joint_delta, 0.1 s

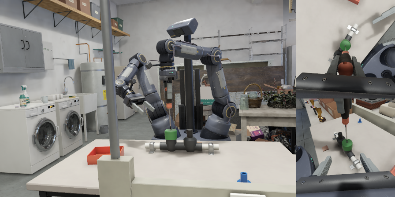R joints -6 -11 -27 123 40 62 73, 353 -196 187, 37 76 -53, 90 -44 0, 77. L joints -53 40 -14 57 -7 97 157, 425 -74 264, 0 0 -100, -90 -43 0, 32. Torso joints 413. Base. Camera 1521 81 373, -97 -22 -10, -22 97 -5

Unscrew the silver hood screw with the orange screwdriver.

R500500500500500500500500 L527490556506470499251492 B500500500
